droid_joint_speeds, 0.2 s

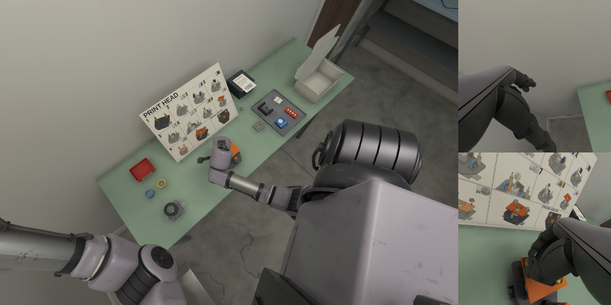R joints -12 -2 96 -37 -69 71, 366 -345 933, 0 1 -100, 46 -89 -1, 15, tips 15 30 124, 22 60 125, 5 59 125, -12 43 56, -28 40 51. L joints 49 -22 96 -23 -107 -2, 606 140 1349, 0 0 -100, -100 0 0, 96, tips 15 12 123, 26 -105 124, 5 -106 125, -16 -106 122, -40 -102 103. Torso joints 756. Base. Head -66 68. Camera 183 -52 1764, 15 -34 -93, -92 -40 0

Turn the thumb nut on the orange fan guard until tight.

[0.06, -0.03, -0.06, -0.07, -0.13, 0.12, 0.84, 0.000, -0.021, 0.005, 0.000, 0.016, 0.006, 0.000, 0.017, 0.006, 0.000, -0.002, 0.005, 0.000, 0.000, 0.000, 0.00, 0.00, 0.00, 0.00, 0.00, 0.00, 0.00, 0.000, 0.000, 0.000, 0.000, 0.000, 0.000, 0.000, 0.000, 0.000, 0.000, 0.000, 0.000, 0.000, 0.000, 0.000, 0.000, 0.000, 0.000, 0.00, 0.00, 0.00]
